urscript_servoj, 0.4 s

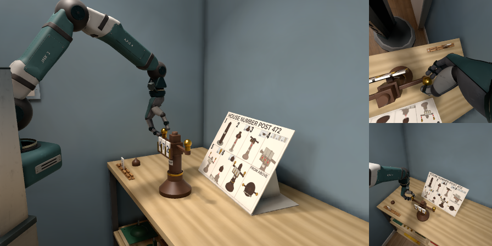R joints 39 29 96 56 -110, 432 -346 1038, -20 -57 -80, 26 76 -60, 30, tips 15 24 125, 24 69 125, 6 69 125. Torso joints 679. Base. Camera -612 -610 1278, 97 16 -19, 17 -99 0
servoj([0.6777, 0.5020, 1.6685, 0.9716, -1.9161])
rq_move(174)
set_thumb([0.015, 0.024, 0.125])
set_index([0.024, 0.069, 0.125])
set_middle([0.006, 0.069, 0.125])
set_torso([0.679])
set_base([0.000, 0.000, 0.0000])

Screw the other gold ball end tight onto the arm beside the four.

servoj([0.7036, 0.4252, 1.7924, 0.9251, -2.7817])
set_base([0.000, 0.000, 0.0004])
